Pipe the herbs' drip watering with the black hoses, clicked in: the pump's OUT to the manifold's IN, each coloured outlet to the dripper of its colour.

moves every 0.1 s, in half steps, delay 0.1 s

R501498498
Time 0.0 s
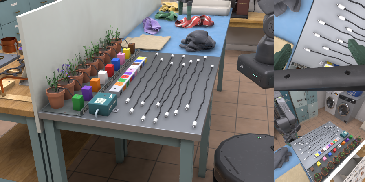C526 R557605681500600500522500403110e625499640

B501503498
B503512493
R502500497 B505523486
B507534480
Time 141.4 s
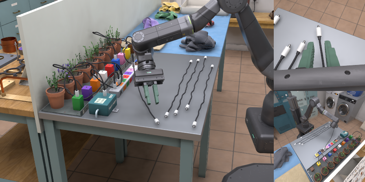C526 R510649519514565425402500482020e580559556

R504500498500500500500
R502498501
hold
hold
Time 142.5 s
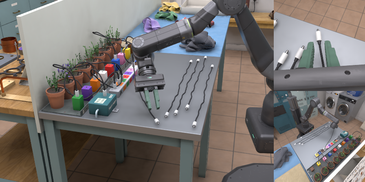C526 R510650518514564425402500482020e580559556

R514530451500490500500
R513536453500492500500
R509530470
R506520485
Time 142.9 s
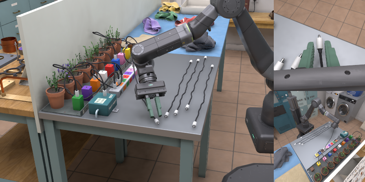C526 R512656510518564426403500477020e577562551

R503508495
hold
hold
R502502501500500500480
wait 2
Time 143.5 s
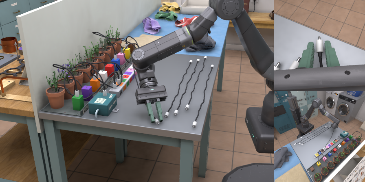C526 R512658509517564425403500477020e576562551

hold
hold
hold
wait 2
R500464507507496507500
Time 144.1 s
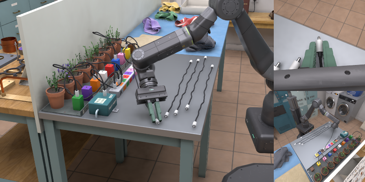C526 R512658509518564425403500477012e576562551

R496428519515492513500
R488420538521486519500
R480440554524484521500
R474450562526484523500
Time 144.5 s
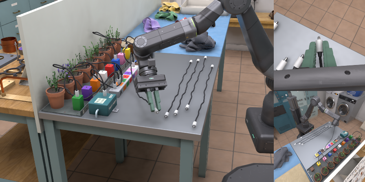C526 R510645515515574435405492469012e584556551

R475452565525484524500
R475454565525484524500
R474456567526484525500
R472458568527484524500
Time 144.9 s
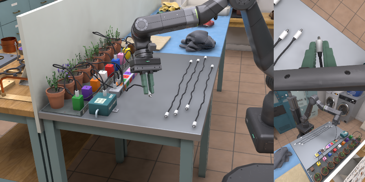C526 R504635529508587451412483456012e589553553

R471460570526484523500
R469466573525484524500
R467470577526484525500
R466474578527484524500
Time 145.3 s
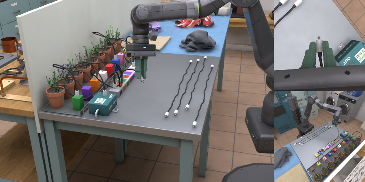C526 R497627544496595469422478442012e591552555

R466478581526484523500
R464482584525484524500
R463486586526484525500
R462488588526484525500
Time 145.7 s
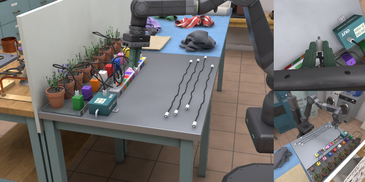C526 R489623562481597486434477428012e591551557

R462488588525484524500
R462490588525484524500
R460492584527486524500
R455500576526486525500
